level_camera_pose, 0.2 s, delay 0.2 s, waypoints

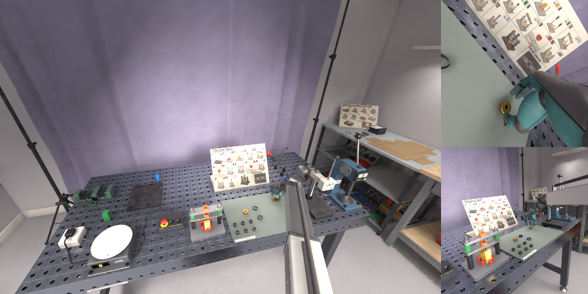R 361 822 864, 13 99 4, -36 1 93, 42, tips 15 19 122, 24 76 123, 6 76 123, -8 32 79, -18 32 71. Base. Camera 1720, 0 47 88, 100 0 0
R590706466513599504464501593042t500500500i500500500m500500500r500500500l500500500 B500500500

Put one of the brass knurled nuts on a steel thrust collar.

R590711466513599504464501593031t500504500i500492500m500494500r500500499
